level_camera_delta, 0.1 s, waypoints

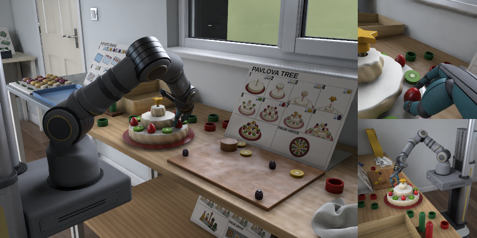R -6 443 1264, -40 86 31, 62 0 79, 14, tips 13 22 104, 13 58 105, 6 38 52. Base. Camera 515, 0 32 95, 100 1 0

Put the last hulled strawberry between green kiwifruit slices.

R500502500500500500501t500499500i500501500m500500500 B500500500
